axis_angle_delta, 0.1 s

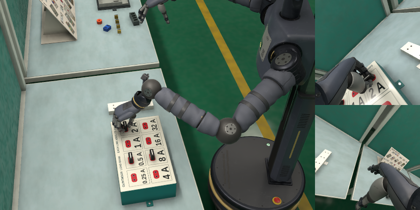R 595 -115 296, 0 0 -100, 100 0 0, 96, tips 15 -12 123, 21 106 124, 4 106 125, -13 107 122, -28 104 102. L 673 349 111, 0 1 -100, -99 -15 0, 13, tips 15 -34 124, 17 -63 125, 3 -62 126, -13 -56 121, -28 -58 109. Camera 462 1414 1279, 6 -71 -70, -100 -8 0

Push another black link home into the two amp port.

right position: 0.0 0.0 0.0
left position: 0.0 0.0 1.0; gripper: 3.2; thumb: 0.0 1.3 0.0; index: 0.1 -1.2 0.0; middle: 0.0 -1.1 -0.1; ring: 0.0 -1.4 0.0; little: -0.2 -1.4 0.0
